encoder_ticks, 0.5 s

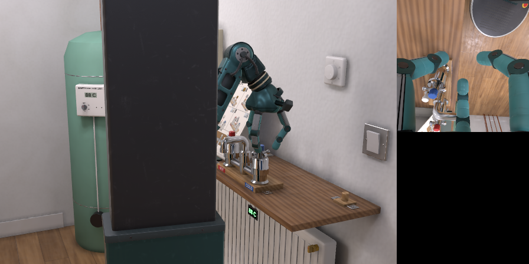R joints 74 9 139 -21 -112 -164, 133 -313 1121, 0 0 -100, 25 97 0, 46, tips 0 -31 152, 27 15 153, -27 16 153. Torso joints 843. Base. Camera -1003 144 1458, 94 -23 -24, -24 -97 0
2888,2152,3635,1814,779,185,46,0,-31,152,27,15,153,-27,16,153,843,0,0,2048

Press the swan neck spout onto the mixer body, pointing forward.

done
